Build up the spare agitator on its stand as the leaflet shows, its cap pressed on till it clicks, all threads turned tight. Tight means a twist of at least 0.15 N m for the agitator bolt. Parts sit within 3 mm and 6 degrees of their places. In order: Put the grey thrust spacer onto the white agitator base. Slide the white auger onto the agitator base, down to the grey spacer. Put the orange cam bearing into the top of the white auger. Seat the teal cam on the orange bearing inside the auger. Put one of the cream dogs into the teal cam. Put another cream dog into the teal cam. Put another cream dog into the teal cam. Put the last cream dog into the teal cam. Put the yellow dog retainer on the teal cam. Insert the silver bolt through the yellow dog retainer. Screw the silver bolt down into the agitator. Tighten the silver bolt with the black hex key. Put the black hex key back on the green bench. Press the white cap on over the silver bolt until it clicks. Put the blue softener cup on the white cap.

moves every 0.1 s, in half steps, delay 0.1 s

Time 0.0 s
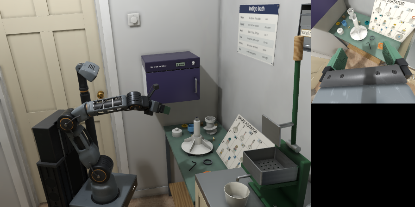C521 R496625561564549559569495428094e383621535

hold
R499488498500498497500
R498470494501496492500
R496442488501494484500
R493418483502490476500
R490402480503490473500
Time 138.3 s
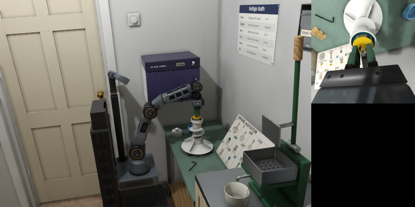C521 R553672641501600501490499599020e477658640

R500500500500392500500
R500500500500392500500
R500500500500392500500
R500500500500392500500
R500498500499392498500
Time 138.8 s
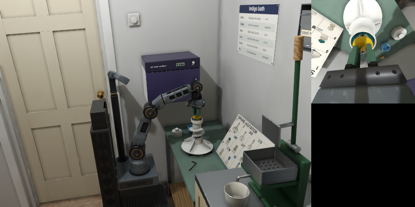C521 R553672641500600501411500546020e477658640

R500498500499392498500
R500500500500392500500
R500502500500394500500
R499500498500394500500
R499498498500392500500
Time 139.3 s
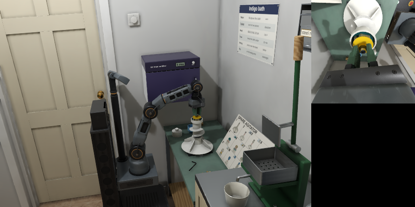C521 R554672641500600501412501452020e477658640

R500500500500396500500
R500500500500414500500
R500500500500438500500
R500500500500466500500
hold
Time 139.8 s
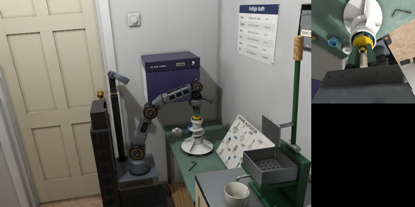C521 R553672641500600501475501403020e477658640

R500500500500498500500
hold
hold
R500500500500500500480
hold
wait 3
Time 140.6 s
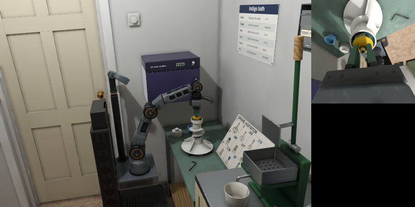C521 R553672641500600501481501402020e477658640

hold
R500500500500508500500
R502500499500546500500
R503500500500586500500
R502500499500606500500
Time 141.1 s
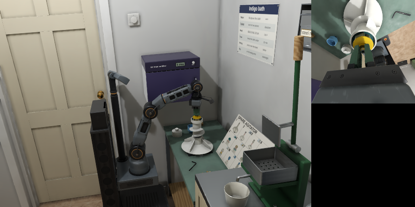C521 R553672641500600501468501405011e478658640

R502500499500610500500
R502500499500610500500
R502500499498610501500
R502500499498610501500
R500500497500612500500
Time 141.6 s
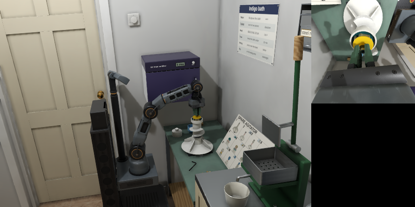C521 R554672641500600501403500475011e478658640

R500500497499612498500
R500500497498610501500
R500500497500610500500
R499500498500612500500
R499500498500612500500
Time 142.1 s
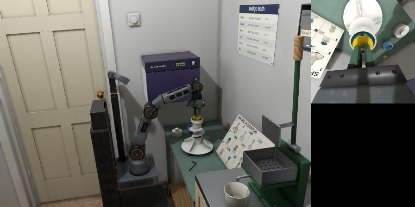C521 R554672641501600501427500568011e477658640

R499500498498610501500
R499500498500610500500
R499500498500610500500
R499500498500610500500
R500500500500612500500
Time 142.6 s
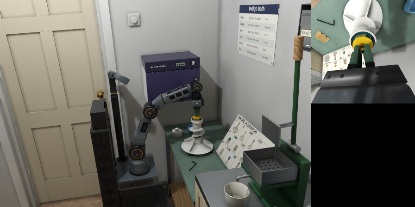C521 R554672641501600501519499598011e477658640

R500500500500612500500
R500500500500610500500
R500500500500610500500
R500500500500610500500
R500500500500610500500
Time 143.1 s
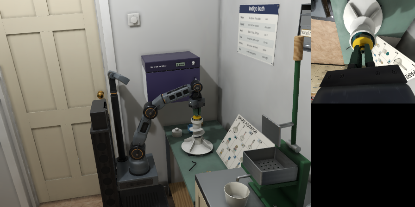C521 R554672641501600500593499535011e477658640

R500500500500610500500
R500500500502612499500
R500500500502612499500
R501500502500610500500
R501500502500606500500
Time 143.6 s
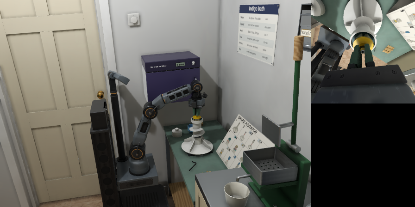C521 R554672641501600501580500440011e477658640

R501500502500588500500
R503500500500564500500
R503500500500536500500
hold
hold
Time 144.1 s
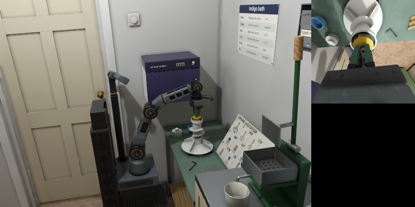C521 R553672641500600500523500403011e478658640

hold
R502500499500498500510
R502500499500498500509
hold
hold
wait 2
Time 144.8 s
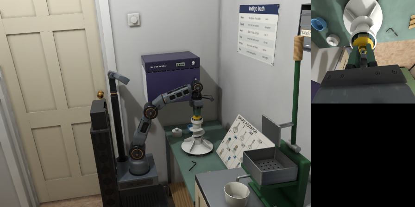C521 R554672641500600500522500403020e478658640

R500500500502476499500
R500500500502434499500
R500500500500402500500
R500500500500390500500
R500500500500388500500
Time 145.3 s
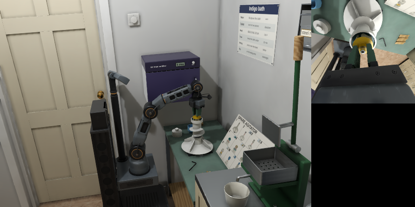C521 R554672641500600501567500426020e478658640

R500498500500388500500
R500500500500390500500
R500500500500390500500
R500500500500390500500
R500500500500388500500
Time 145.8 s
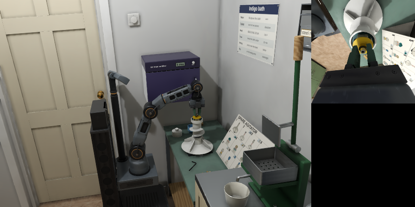C521 R554672641500600501598500518020e477658640

R500500500500388500500
R500500500500390500500
R500500500500390500500
R500500500500390500500
R500500500500390500500
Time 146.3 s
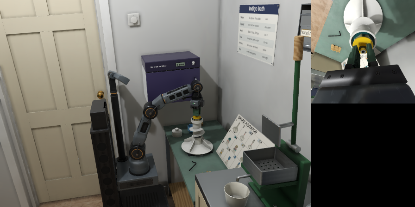C521 R554672641501600501537499593020e477658640

R500500500500388500500
R500500500500388500500
R500500500500390500500
R500500500500390500500
R500500500500390500500
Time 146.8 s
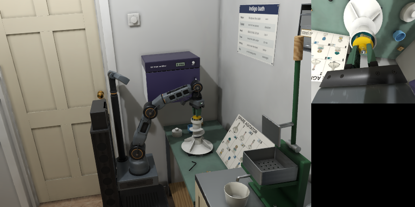C521 R554672641501600501441500581020e477658640

R500500500500390500500
R500500500500390500500
R500498500500388500500
R500498500500388500500
R500500500500390500500
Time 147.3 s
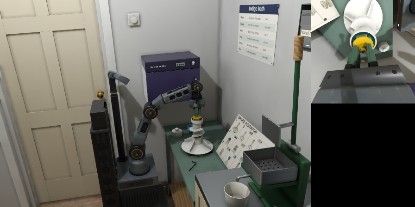C521 R554672641500600501400500493020e478658640

R500500500500390500500
R500500500500390500500
R500500500500390500500
R500500500500402500500
R500500500500422500500
